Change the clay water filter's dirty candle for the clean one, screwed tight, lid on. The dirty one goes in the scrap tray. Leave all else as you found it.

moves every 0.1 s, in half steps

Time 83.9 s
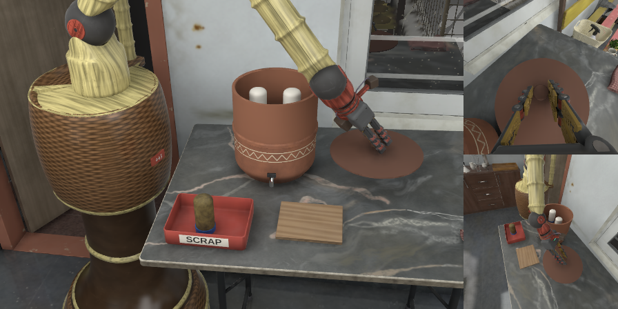C534 R589685540555577532550500413034e481559550

R489376502502504499500
R489378502500504500500
R488380503499504498500
R484384505
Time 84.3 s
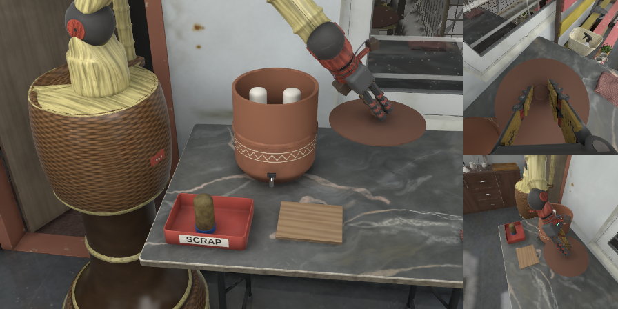C534 R587661541556577530547500412034e471543555

R477390508502504499500
R464408514502504499500
R447430521502504499500
R425456532500502500500
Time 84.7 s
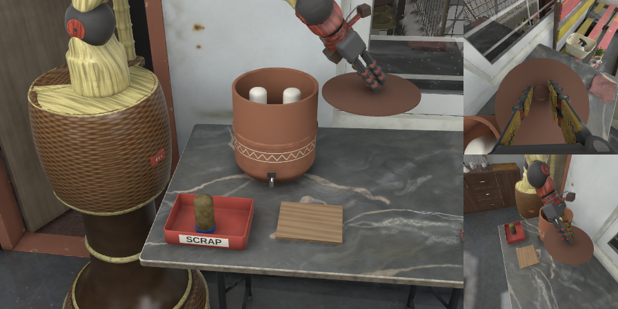C534 R580644544558576529545500410034e460532560

R411472536500502500500
R399486542500502500500
R392494544500502500500
R390498548501502502500
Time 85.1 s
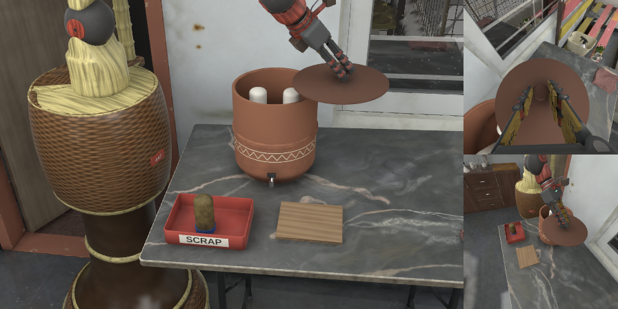C534 R561641552559576527542499409034e444523567

R392498547503502501500
R394498545503502501500
R394498543500502500500
R402502540
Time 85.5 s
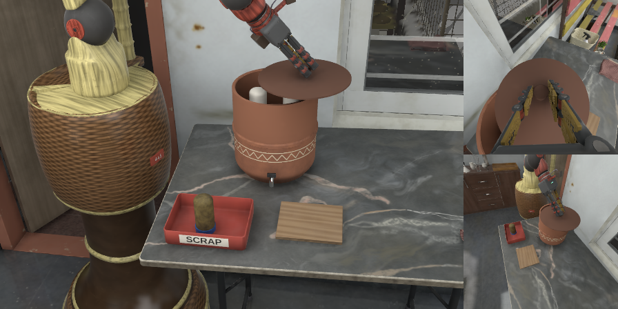C534 R540641562560576526540499408034e427519575

R410506537501502502500
R429514530
R449518521
R472522511
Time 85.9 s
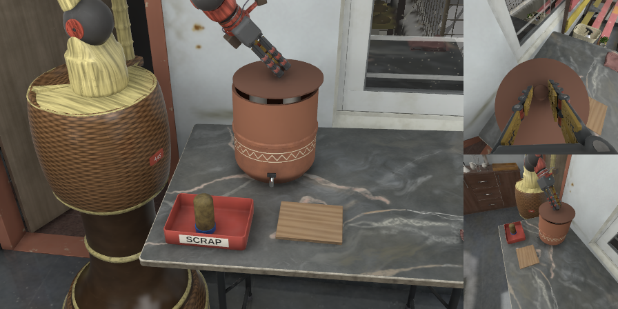C534 R525645568560576525539500408034e416518580

R486522504
R493518500
R494510499
R494502499
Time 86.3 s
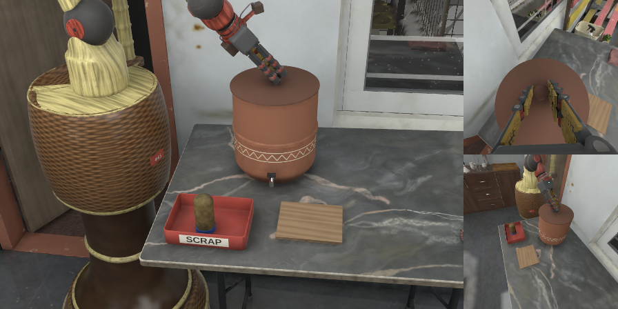C534 R524650569559577525539500408034e418520579

R494498499
hold
R497498499
hold
